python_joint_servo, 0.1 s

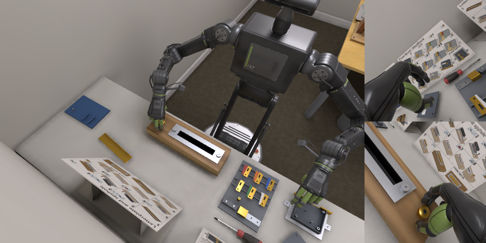R joints 14 50 -8 113 56 -75 4, 457 -304 82, -2 4 -100, 93 36 -1, 42, tips 15 18 124, 23 75 125, 6 76 125, -10 40 66, -22 40 59. L joints 1 59 -3 120 30 -43 33, 512 342 159, 50 -3 -86, -86 8 -50, 32, tips 15 -23 125, 24 -71 125, 6 -71 125, -10 -40 66, -22 -39 60. Torso joints 468. Base. Camera 948 89 1007, -49 -28 -83, -53 85 3
right.servo_j([0.245, 0.878, -0.144, 1.971, 0.978, -1.304, 0.077])
right.gripper.move(0.042)
right.move_thumb(0.015, 0.018, 0.124)
right.move_index(0.023, 0.075, 0.125)
right.move_middle(0.006, 0.076, 0.125)
right.move_ring(-0.010, 0.040, 0.066)
right.move_little(-0.022, 0.040, 0.059)
left.servo_j([0.023, 1.031, -0.046, 2.103, 0.526, -0.759, 0.577])
left.gripper.move(0.032)
left.move_thumb(0.015, -0.023, 0.125)
left.move_index(0.024, -0.071, 0.125)
left.move_middle(0.006, -0.071, 0.125)
left.move_ring(-0.010, -0.040, 0.066)
left.move_little(-0.022, -0.039, 0.060)
torso.move(0.468)
base.move(0.000, 0.000, 0.000)

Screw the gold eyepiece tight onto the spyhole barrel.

right.servo_j([0.227, 0.866, -0.167, 2.062, 0.894, -1.317, 0.146])
right.gripper.move(0.043)
right.move_thumb(0.015, 0.017, 0.124)
right.move_index(0.023, 0.074, 0.125)
left.servo_j([0.022, 1.032, -0.045, 2.103, 0.526, -0.758, 0.577])
left.gripper.move(0.033)
left.move_ring(-0.010, -0.040, 0.065)
left.move_little(-0.021, -0.039, 0.060)
